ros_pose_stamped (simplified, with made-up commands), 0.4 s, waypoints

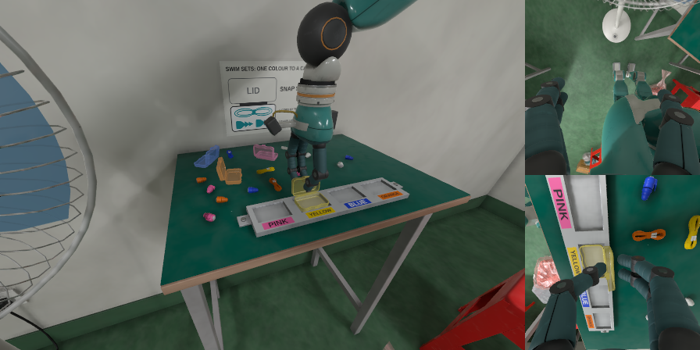R 340 -351 43, 0 0 -100, 90 -44 0, 15, tips 0 -17 146, 12 15 147, -12 15 147. L 259 169 317, 0 0 -100, 0 -100 0, 126, tips 0 75 145, 12 -74 147, -12 -74 147. Base. Head -45 31. Camera 171 -64 248, 61 -61 -51, -71 -71 0
right_pose: {position: {x: 0.3399, y: -0.3512, z: 0.0432}, orientation: {x: -0.848, y: -0.530, z: 0.000, w: 0.002}}
right_gripper: {position: 0.0148}
right_thumb: {thumb_x: 0.0000, thumb_y: -0.0167, thumb_z: 0.1456}
right_index: {index_x: 0.0115, index_y: 0.0151, index_z: 0.1467}
right_middle: {middle_x: -0.0115, middle_y: 0.0154, middle_z: 0.1466}
left_pose: {position: {x: 0.2587, y: 0.1694, z: 0.3171}, orientation: {x: 1.000, y: 0.002, z: -0.002, w: 0.000}}
left_gripper: {position: 0.1261}
left_thumb: {thumb_x: 0.0000, thumb_y: 0.0751, thumb_z: 0.1454}
left_index: {index_x: 0.0115, index_y: -0.0741, index_z: 0.1465}
left_middle: {middle_x: -0.0115, middle_y: -0.0741, middle_z: 0.1465}
base: {forward: 0.0000, left: 0.0000, turn_left: 0.000}
head: {pan: -0.786, tilt: 0.540}

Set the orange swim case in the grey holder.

right_pose: {position: {x: 0.3399, y: -0.3513, z: 0.0452}, orientation: {x: -0.848, y: -0.530, z: 0.000, w: 0.002}}
right_gripper: {position: 0.0244}
right_thumb: {thumb_x: 0.0000, thumb_y: -0.0213, thumb_z: 0.1455}
right_index: {index_x: 0.0115, index_y: 0.0203, index_z: 0.1467}
right_middle: {middle_x: -0.0115, middle_y: 0.0201, middle_z: 0.1466}
base: {forward: -0.0001, left: 0.0000, turn_left: 0.000}
